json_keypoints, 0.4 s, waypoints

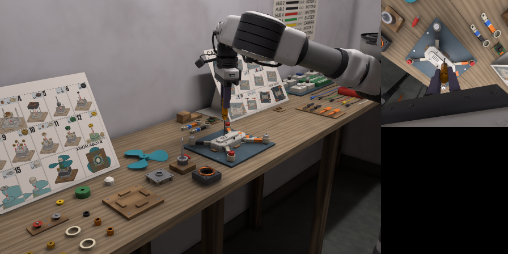R 679 61 146, 0 1 -100, 83 -56 0, 17. Base. Camera -33 947 504, 65 -67 -36, -71 -70 0
{"arm": {"points": [678.9, 60.2, 266.0, 664.1, 71.2, 146.0, 694.5, 50.8, 146.0]}, "base": [0.0, 0.0, 0.000]}

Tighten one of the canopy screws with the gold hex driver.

{"arm": {"points": [679.3, 60.3, 266.5, 665.5, 59.3, 146.5, 692.9, 62.3, 146.5]}, "base": [-0.1, 0.5, 0.000]}
